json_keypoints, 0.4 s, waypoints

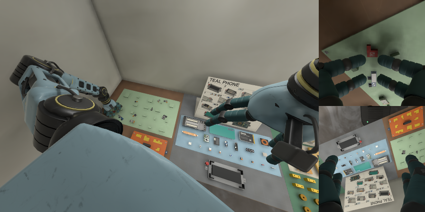R 280 -54 488, 0 0 -100, 0 100 0, 112, tips 19 -66 131, 19 66 131, -19 66 131, -19 -66 131. L 226 547 6, -1 -17 -98, 100 -9 0, 16, tips 19 16 109, 19 -16 109, -19 -16 109, -19 16 109. Base. Camera 109 45 718, 43 32 -84, 60 -80 0
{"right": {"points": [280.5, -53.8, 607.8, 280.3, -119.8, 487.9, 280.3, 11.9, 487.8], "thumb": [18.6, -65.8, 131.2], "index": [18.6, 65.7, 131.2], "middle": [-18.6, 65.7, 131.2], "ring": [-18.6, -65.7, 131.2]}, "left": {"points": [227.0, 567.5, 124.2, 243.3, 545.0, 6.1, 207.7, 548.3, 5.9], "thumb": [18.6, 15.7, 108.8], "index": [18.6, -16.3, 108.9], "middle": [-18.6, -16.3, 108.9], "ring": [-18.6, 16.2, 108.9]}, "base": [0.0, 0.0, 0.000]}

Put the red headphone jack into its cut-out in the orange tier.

{"right": {"points": [280.0, -54.1, 607.9, 279.8, -120.0, 487.9, 279.8, 11.7, 487.9]}, "left": {"points": [226.9, 566.0, 117.6, 235.5, 544.7, -0.6, 215.6, 546.5, -0.7], "thumb": [18.6, 6.9, 108.8], "index": [18.6, -7.7, 108.9], "middle": [-18.6, -7.8, 108.8], "ring": [-18.6, 7.7, 108.9]}, "base": [0.2, 0.1, 0.000]}
